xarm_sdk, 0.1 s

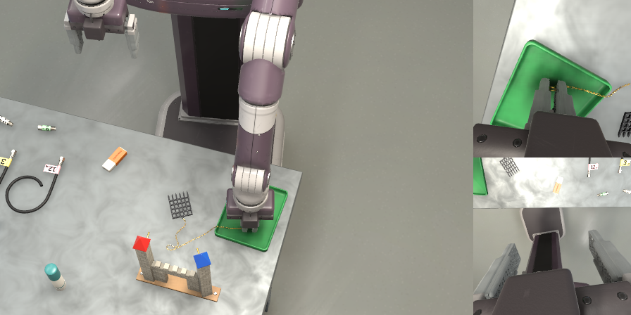R 336 -138 1183, 0 0 -100, 0 -100 0, 94. L 504 148 822, 0 0 -100, 8 -100 0, 10. Camera 1197 205 2358, -48 -6 -87, -11 99 -1
right.set_servo_cartesian([335.9, -138.3, 1183.2, 180.0, 0.1, 0.0])
right.set_gripper_position(850)
left.set_servo_cartesian([504.4, 147.9, 822.0, 179.8, -0.1, 4.8])
left.set_gripper_position(87)

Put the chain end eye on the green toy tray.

right.set_servo_cartesian([335.5, -138.7, 1183.1, 180.0, 0.1, 0.0])
left.set_servo_cartesian([504.5, 150.0, 818.1, 179.9, -0.3, 4.8])
left.set_gripper_position(0)
